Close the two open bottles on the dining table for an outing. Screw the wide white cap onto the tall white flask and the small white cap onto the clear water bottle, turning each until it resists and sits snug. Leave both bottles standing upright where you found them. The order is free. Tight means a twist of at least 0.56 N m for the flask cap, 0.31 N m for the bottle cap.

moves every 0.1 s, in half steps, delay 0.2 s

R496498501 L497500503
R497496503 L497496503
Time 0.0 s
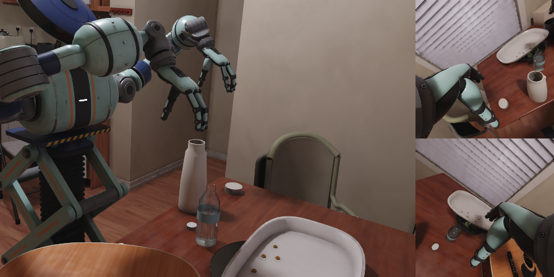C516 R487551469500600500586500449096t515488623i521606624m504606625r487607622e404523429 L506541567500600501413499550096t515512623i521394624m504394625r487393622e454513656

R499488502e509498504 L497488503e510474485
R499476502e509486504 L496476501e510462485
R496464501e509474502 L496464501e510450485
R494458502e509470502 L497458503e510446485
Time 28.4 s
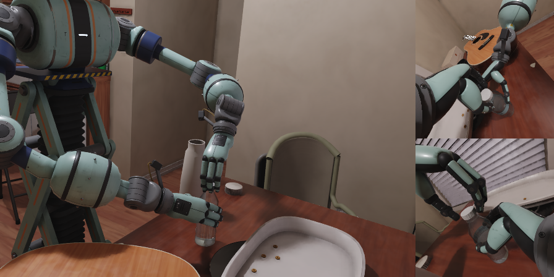C516 R507613475543549576587499451048t515515624i520577625m504579625r487577622e388562436 L507594476500600501520499598043t515481625i521424626m504424626r488426622e494533578

L494498502498436501500
L492500502500434500500
L494498500500432500500
L494498500501428502500
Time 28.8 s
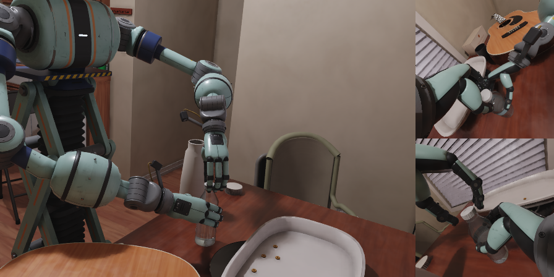C516 R507613475543549576587500451048t515515624i520577625m504579625r487577622e388562436 L507593476500600500472500596041t515481625i521425626m504425626r488424622e495533583

L496500499501416502500e480524447
L496500499500404500500
L498498499502400499500
L498500501502400499500e462520405
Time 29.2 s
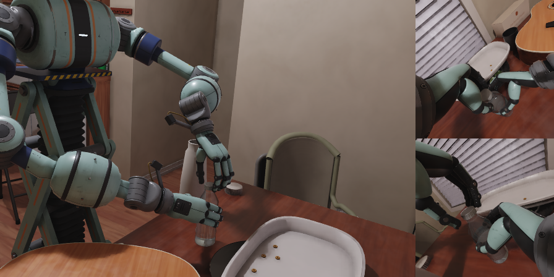C516 R507613475543549576587499451048t515515624i520577625m504579625r487577622e388562436 L507593476499600500424500565041t515481625i521425626m504425626r488424622e492538578

L498500501502400499500
L498500501500398500500
L496500501501398502500e442500394
L495500504502402501500e446474395
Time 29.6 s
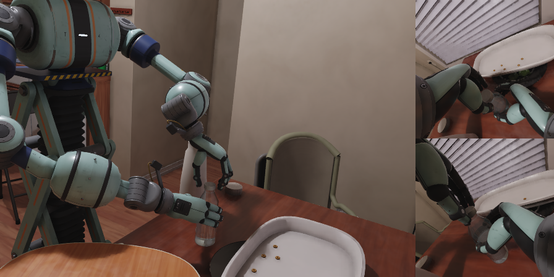C516 R507613475543549576587499451048t515515624i520577625m504579625r487577622e388562436 L507593475500600499400500496041t515481625i521425626m504425626r488424622e485542562

L495498506502412501500e456452400
L496498507502420499500e457442409
L496496507500432500500e456446419
L496494507500446500500
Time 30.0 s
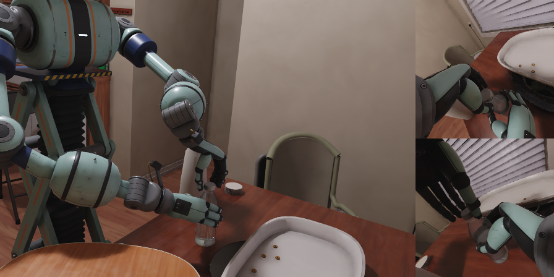C516 R507613474543549576587499451048t515515624i520577625m504579625r487577622e388562436 L507594475499600500425500434041t515481625i521425626m504425626r488424622e476539544

L495494510500456500500e449464432
L493494510500468500500e453468445
hold
hold
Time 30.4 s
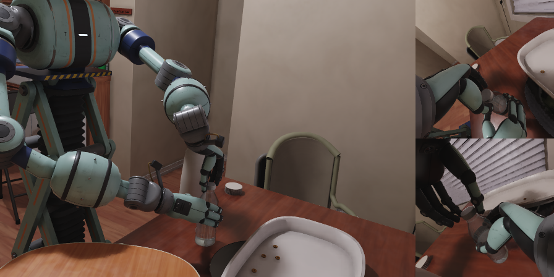C516 R507613475543549576587499451048t515515624i520577625m504579625r487577622e388562437 L507593476499600501456501410041t515481625i521425626m504425626r488424622e470531532

hold
hold
hold
L489498512
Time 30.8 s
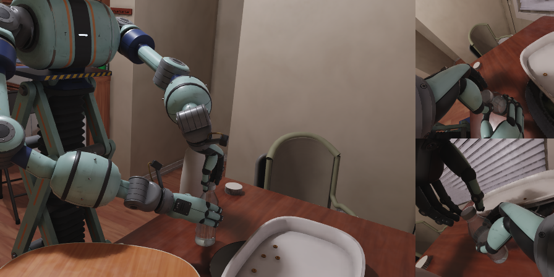C516 R507613475543549576587499451048t515515624i520577625m504579625r487577622e388562437 L507593475500600500459500409041t515481625i521425626m504425626r488424622e468529530

hold
hold
hold
L492494509t500497500i500504500m500502500r500502500
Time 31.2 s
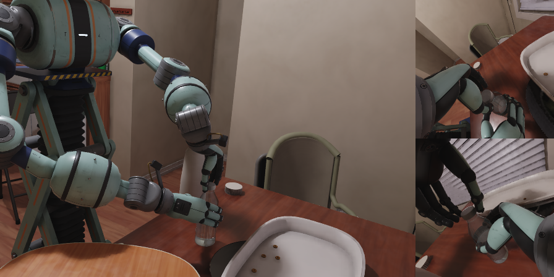C516 R507613475543549576587499451048t515515624i520577625m504579625r487577622e388562437 L507593476500600501458500409041t515481625i521425626m504425626r488424622e468530531

L492492509t500494500i500507500m500506500r500506500
Lt500491500i500510500m500509500r500509500
Lt500490500m500511500r500511500
L493496510t500495500i500506500m500506500r500505500
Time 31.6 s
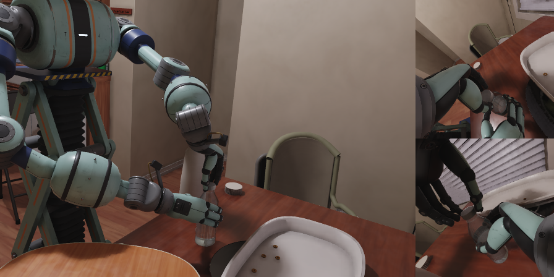C516 R507613475543549576587499451048t515515624i520577625m504579625r487577622e388562437 L507593475500600501458500409033t515478625i521430626m504429626r488428622e468529530

Lt501495498i500506498m500501499r500505500
Lt502483495i499511497m500503498r500504500
Lt502480494i499512496m500504498
hold
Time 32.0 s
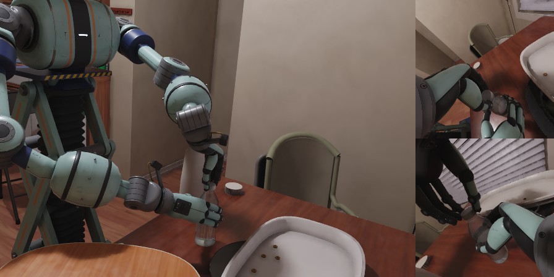C516 R507613475543549576587500451048t515515624i520577625m504579625r487577622e388562437 L507593475499600501458500409026t515475625i521434626m504434626r488437622e468529530

L493496510500502500500t502480494i499513496m500505498
L492496507500516500500
L492496507499532498500
L493498506500544500500
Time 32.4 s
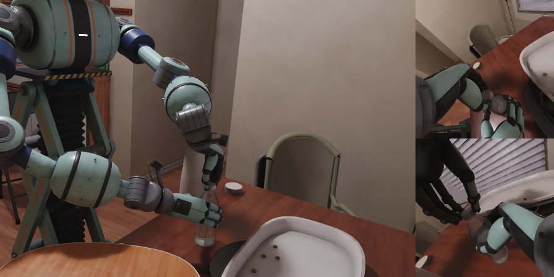C516 R507613475543549576587500451048t515515624i520577625m504579625r487577622e388562437 L507593475499600501458500409024t515473624i521434626m504434625r488440622e468529530

L495498504498560501500
L494498502498574501500e543494546
L494498502500584500500
L494498502500592500500t501478493i500516495m501506498
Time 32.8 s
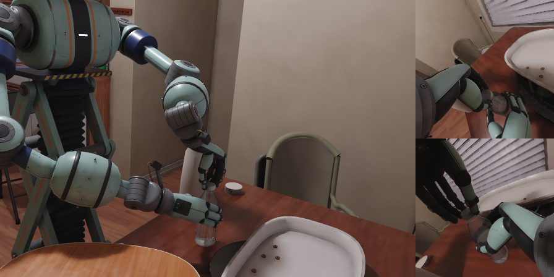C516 R507613474543549576587499451048t515515624i520577625m504579625r487577621e388562436 L507593475500600500431500427023t516473624i521434626m504435625r488440622e476531539

L495498504500596500500t501476492i500517495
L495500504501598502500e541482569
L495498504501598502500t501477492
L493498504500596500500t501479493i498516495
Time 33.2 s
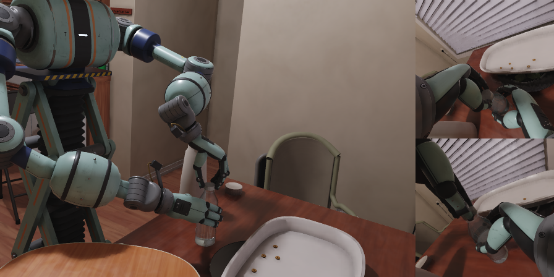C516 R507613474543549576587499451048t515515624i520577625m504579625r487577621e388562436 L507593475501600500401501485023t515472624i522434626m504434625r488440622e487528554

L493498504498596501500t501480494i498515495e525484564
Ri501481497m500489498 L495498504498598501500t501481494e520480555
L497498505500588500500
L497498505501576502500m500506498e508474521
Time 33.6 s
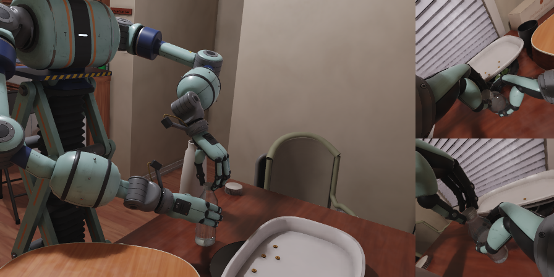C516 R507613475543549576587499451048t514515624i520577625m504579625r487577621e388562436 L506593475501600500421500561023t515472624i521434626m504434625r488440622e495523570

Rt502534491i499482496 L495498504501568502500
L497498503498560501500
L497498503498554501500
L497498505500548500500
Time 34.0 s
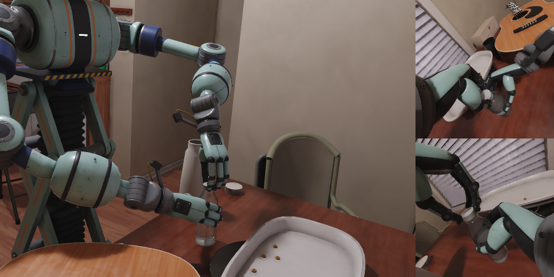C516 R507613475543549576587499451048t514515624i521576625m504579625r488577621e388562436 L506594476500600501466499594023t514472624i521434626m504434625r488440622e498517578

L497496503499548498500
L497498503501548498500
L497498503502548499500
L495498504500548500500
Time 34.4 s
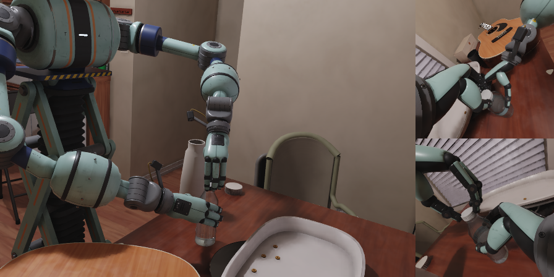C516 R507613475543549576587499451048t515515624i521577625m504579625r487577621e388562436 L506594476500600500502500600023t515472624i521434626m504434625r488440622e498516578

L495500504500548500500
L495500504499550498500
L495500504501550498500t496480494i500517495e478528440
L495500504502538499500t494479493
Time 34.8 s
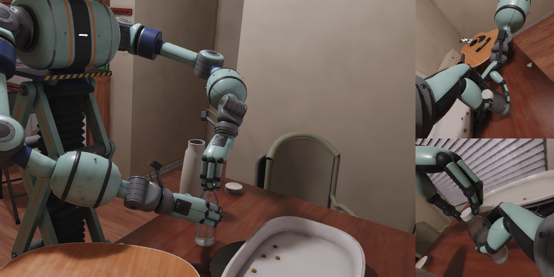C516 R507613475543549576587499451048t515515624i521576625m504578625r487576621e388562436 L507594476500600500532500595023t519472624i520433626m504435625r488440622e496523576

L495500504500520500500
Lt491479493i500518494
hold
Lt490480493
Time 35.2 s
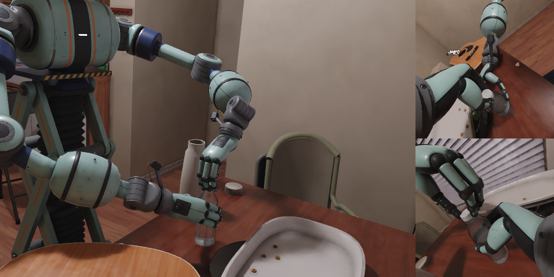C516 R507614474544549576587499450048t516514625i521576625m504578625r487575621e388562436 L506593476499600499555501583022t521472624i520433626m503436625r488440622e494526571

L495500506501508498500
L495500506501518498500t489480493
L495500506502526499500
L497500505502532499500i501516495m502507497
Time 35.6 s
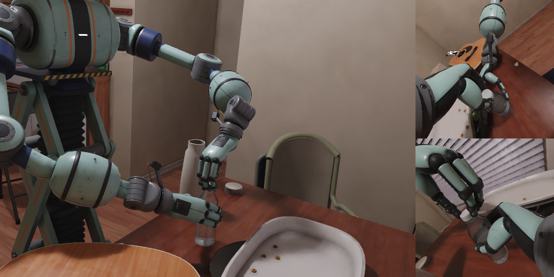C516 R507614474544549575587499450048t516514625i521576625m504578625r487575621e388562436 L506593476500600500558501582023t520472624i520433626m503435625r488440622e494526570

L497500505501534498500t491479493m502508497
L495500506501530498500
L497498505501522498500i499512496m501510497
Rt498533491 L497498505t492481493i499509497m501511496
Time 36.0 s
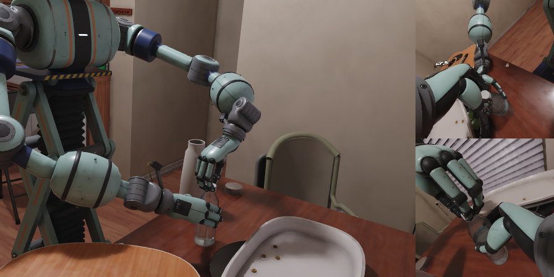C516 R507614474544549575587499450048t517515625i521577625m504578625r487575621e388562436 L506594476499600500572501569021t517471624i522437625m504433625r488440622e492527564

hold
Lt492484494i499507498r500501500
hold
L499498502499504498500t492485495i499506498
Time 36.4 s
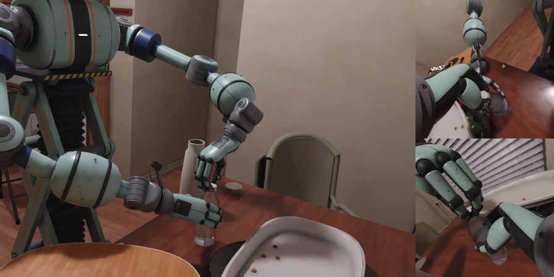C516 R507614474544549576587500450048t517515624i520577625m504578625r487576621e388562436 L506594476499600500579500562018t516469623i522440624m504432626r488440622e491527561

L499498502499512498500
Rt497533491 L497500505501520498500
L496498507501526498500t492485495i499506498
L494498508501526498500r500501499
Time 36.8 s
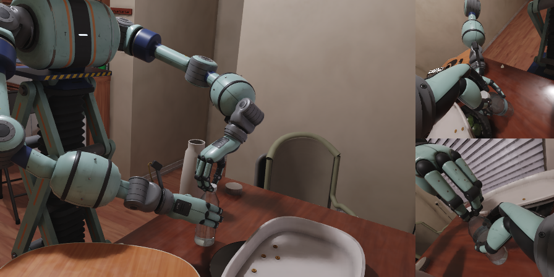C516 R507613474544549575587500450047t517515624i520577625m504579625r487576621e388562436 L506594476499600500582501557019t516470624i522440624m504432626r487440622e490527559

L492498509502522499500
L492496509502514499500
Rt496532491r501495499 Lt492487495r501502499
hold
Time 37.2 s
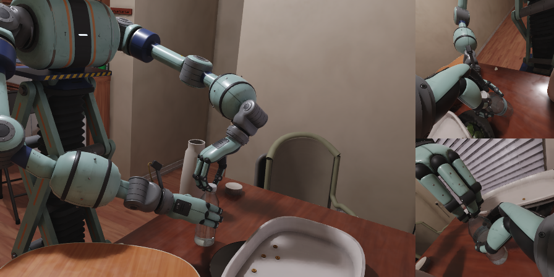C516 R507613474543549576587500450047t517515624i520578625m504579625r487576621e388562436 L506594476499600500590501544018t516469624i521440624m504432626r487441621e486527551

hold
L490496509t494491497i500503499m500508497
L490494507499502498500t498497500i500501500m500502500r500501500
Lt499500500i500499500m500499500r500499500
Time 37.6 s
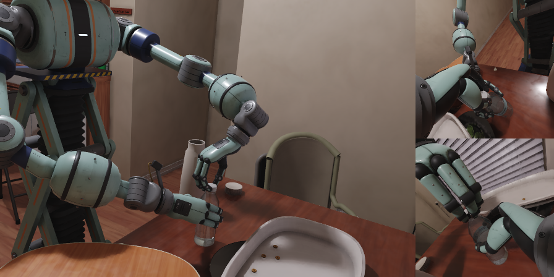C516 R507613474543549576587500450047t516515624i520578625m504579626r487576621e388562436 L506594476498600501591501542018t516469623i521440624m504432626r488441621e485527549

L492496509499498496500t499501500
L494496508501486496500i500499500m500499500r500498500
L494496508499476498500t498501500m500499500r500498500
Rt496532491 L496496507499470498500t498503500i500497500m500497500r500496500e508500512
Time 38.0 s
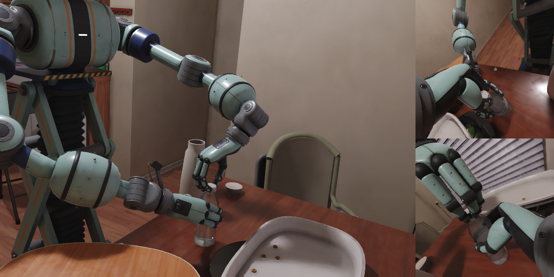C516 R507613474543549576587500451047t515516624i520577625m504579626r487576621e388562436 L506594476499600500591501542021t518471624i522438625m504431626r488440621e485527549

L497496505499470498500t497509500i499490500m500493499r500490500
L499494502499458496500t497512500i499486500m500492499r500490500
L498496501499438498500t498508501i499487500m500496500r500489501
L499496502498426501500t500503500i500494500m500500501
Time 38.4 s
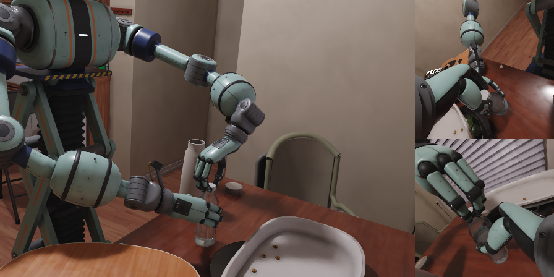C516 R507613474543549576587500451048t513515624i521577625m504579626r488577621e388562436 L506594476499600501580500560033t516476624i521431625m504426625r488433621e490527558

L499496502496428501500i500500501m500503500e515494544
L497494503498434499500t500499500i500503501r500499500
Rt500533492r501495499 L496494501499438498500
L494494500498442501500
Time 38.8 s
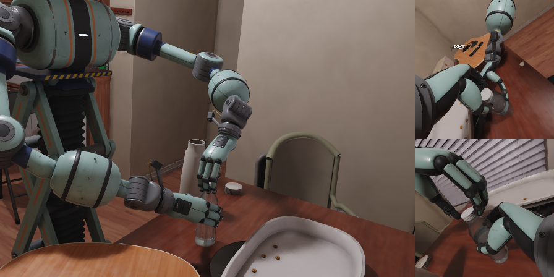C516 R507613475543549576587500451048t513515624i521577625m504579626r488577621e388562436 L507594476500600500541500591042t515481624i521423625m504424626r488425622e495525573

L492496502499450502500e504472491
L492498502499456502500
L492496502500472500500
L492498502500488500500
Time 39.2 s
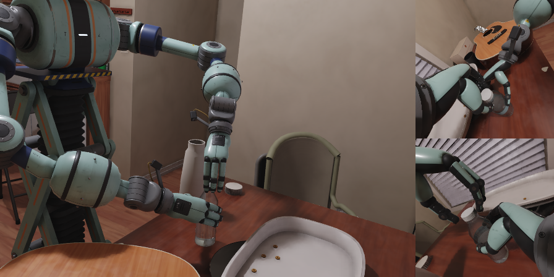C516 R507613475543549576587500451048t513515624i521577625m504579626r488577621e388562436 L507594476500600500505500600041t515481624i521425626m504425625r488425622e498516578

Rt501533492
hold
Lt500499500i500503500m500501500r500502500
Lt500496500i500506500m500505500r500505500
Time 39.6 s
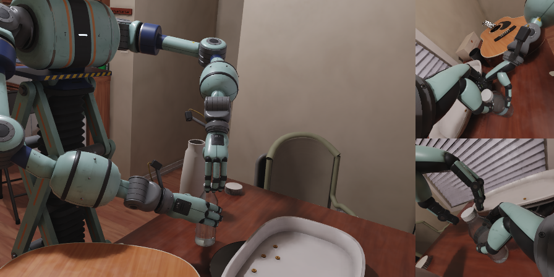C516 R507613474543549576587500451048t513515624i521577625m504579626r488577621e388562436 L506594476500600500492500600041t515481624i521425626m504425625r488425622e498513577

Rt502533492r500495500 L493496504t500492500i500509500m500508500r500509500
Lt500490500m500510500
Lt500494500i500502499m500505500r500506500
Lt500501500i500503499m500501500r500505500
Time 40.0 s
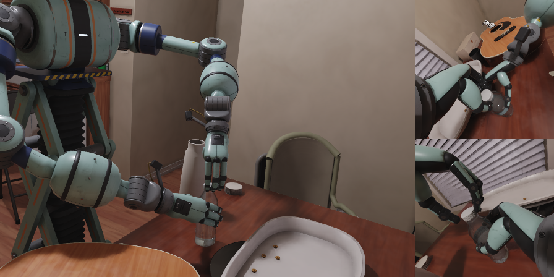C516 R507613475543549576587500451048t514515624i521577625m504579626r488577622e388562436 L506593476500600500492500600030t515476624i521431626m504431625r488431622e498513577

Lt501490497i500510497m500503498r500505500
Lt502478493i500516496m500507497
Lt503468487i499520493m500510496
Lt503470488
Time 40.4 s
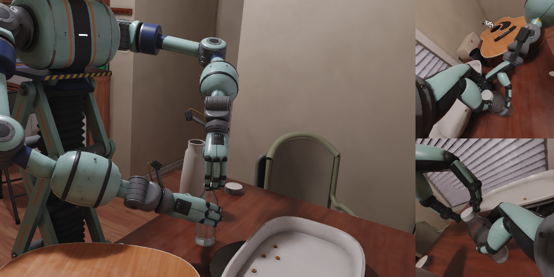C516 R507613475543549576587499451048t514515624i521577625m504579626r488577622e388562436 L506593476500600500492500600025t515473624i521433625m504433625r488438622e498513577

Lt502477492i499517495m501508497r500501500
Lt502481494i499516496
Rt503533492r500494499 Li499515496m501507498
L495500504500508500500t502483495i498514496
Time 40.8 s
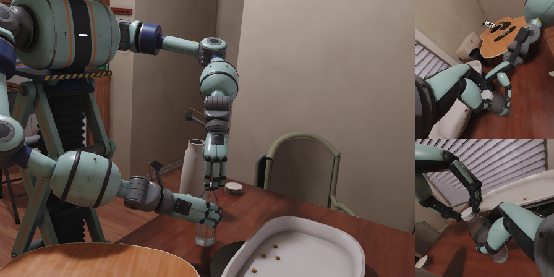C516 R507613474543549576587500451048t514515624i521577625m504579626r488577622e388562436 L506593476500600500492500600023t515471624i522434625m504433625r488439622e498513577

L497500503500518500500t502484495i499513496
L497500503501528498500
L497500505501536498500t501481495i499515496
L497502503502538499500t500479493i499516495
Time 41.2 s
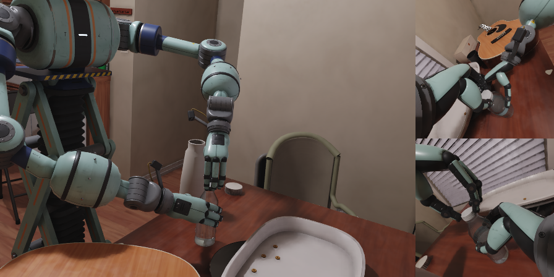C516 R507613474543549576587499451048t515515624i521577625m504579626r488576622e388562436 L506593476500600500501500600023t516472624i521433626m504434625r488440622e498514578

L497502503500538500500t499477492i499517494m500507497
L495502504499538498500t497478492
L495502504501538498500t495479493m501506498
L495502504502534499500t494478492i500519494
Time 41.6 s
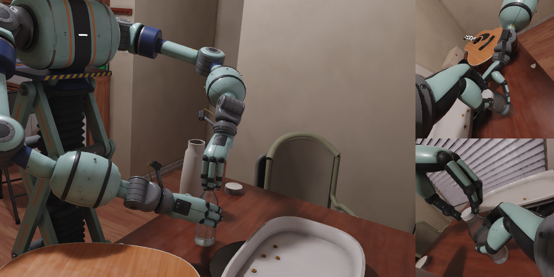C516 R507614474543549576587499451048t515515624i521577625m504579625r488576622e388562436 L507593476500600500528500596022t520471624i521433626m503435625r488440622e497521577

L495502504502528499500
L493502504502518499500t492478492
hold
Lt490479492
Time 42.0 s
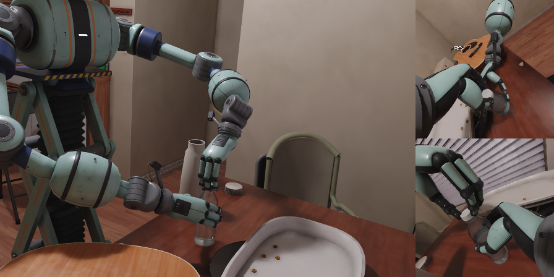C516 R507614474544549576587499451048t516514624i521576625m504578625r488575621e388562436 L507593476500600500549500587022t521471624i521433626m504435625r488440622e495525573

hold
Rt499535491 L495502504500504500500
L495502504502512499500t489479493e487508462
L495502506502522499500
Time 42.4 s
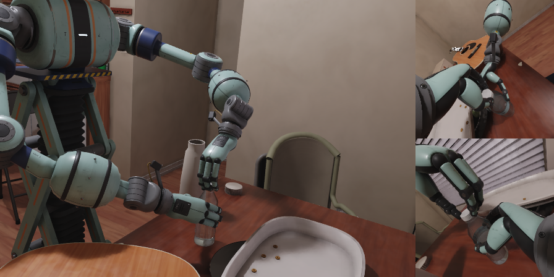C516 R507614474544549575587499450048t516514624i521576625m504577625r488575621e388562436 L506593476500600500550500587022t521471624i521433626m504435625r488440622e495525572

L495502506501530498500t487480493
L493502506501534498500
L493502506502534499500t486480493i499518495
L497500505502530499500t489482493i499513496m502509497
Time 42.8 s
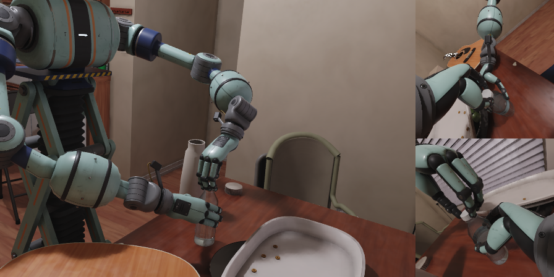C516 R507614474544549575587499450048t516514625i521576625m504578625r488575621e388562436 L506593476500600499562501578021t519470624i522435625m503434625r488440622e494526569

L497500503501518498500i499507498m501512496
Lt492485494i499506498r500503499
Rt497533491m501489497
Lm501512495
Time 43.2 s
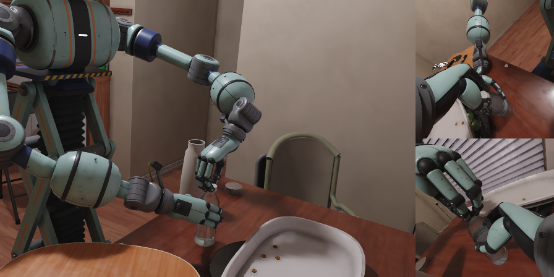C516 R508613474544549576587500450047t517515624i520577625m504578625r487575622e388562436 L506594476499600500574501567018t515468623i522440624m504432626r487439622e492527563

L499500502502502499500
L499500502502510499500
L497500503499520498500t492483494i500507498
L497500505499526498500
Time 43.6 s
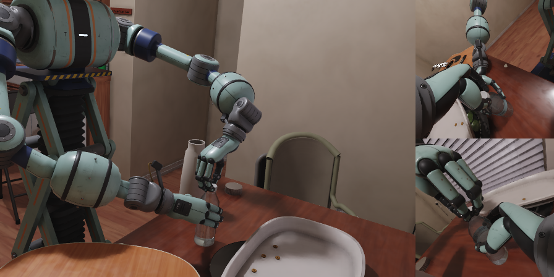C516 R508613474543549576587500450047t517515624i520577625m504579625r487576622e388562436 L506594476499600500575500566018t516469623i521440624m504432625r487441622e492527563

Rt496533491 L495500506501526498500
L495498506501518498500i499506498m502513495
hold
Lt490487495i499504498
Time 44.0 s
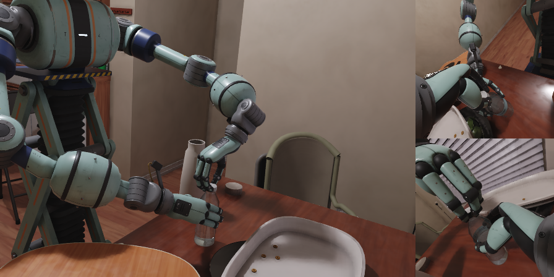C516 R507613474544549575587500450047t516515624i520577625m504579625r487576622e388562436 L506594476499600500585501552015t517467623i522442624m504432625r487441621e489527557

hold
Lt491488496i500504499
Rt495532491 L492498509501508498500
L491498513501516498500t490487495
